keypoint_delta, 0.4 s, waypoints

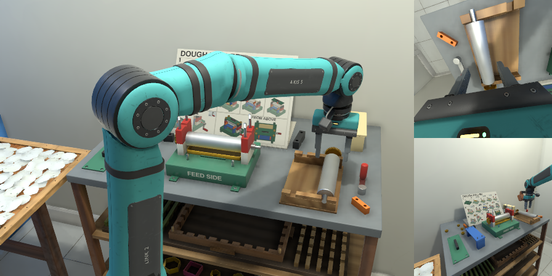R 302 628 958, 0 100 0, -94 0 34, 61. Base. Camera 737, -3 50 86, 100 5 0

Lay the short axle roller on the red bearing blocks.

R499569500500499501500499501 B500500500
